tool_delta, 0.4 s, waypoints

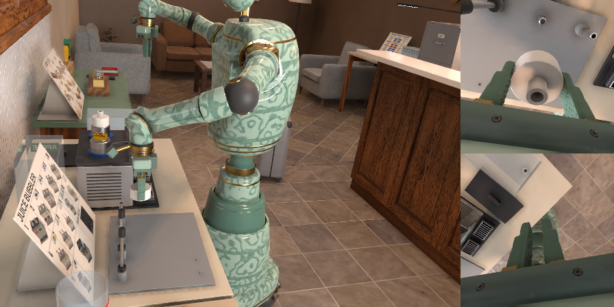R -334 331 1846, 0 100 0, 34 0 94, 14. L -205 590 1076, 0 100 0, -27 0 96, 58. Base. Camera 762, 4 38 92, 99 -10 0

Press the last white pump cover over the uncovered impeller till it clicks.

R500500500 L555617425500500500490 B500500500
